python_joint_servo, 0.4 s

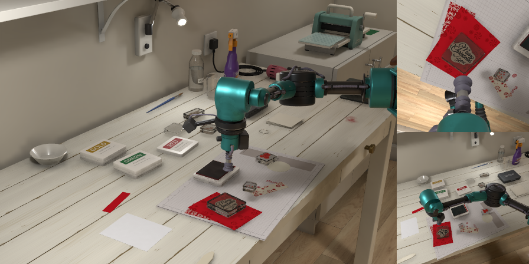R joints 117 23 -74 82 83 -103 58, 581 -103 872, 0 0 -100, 0 -100 0, 40. Torso joints 315. Camera 882 1043 1477, -18 -90 -40, -98 19 2
arm.servo_j([2.041, 0.408, -1.294, 1.438, 1.449, -1.794, 1.006])
arm.gripper.move(0.040)
torso.move(0.315)

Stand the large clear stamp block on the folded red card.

arm.servo_j([2.053, 0.409, -1.298, 1.436, 1.461, -1.797, 1.007])
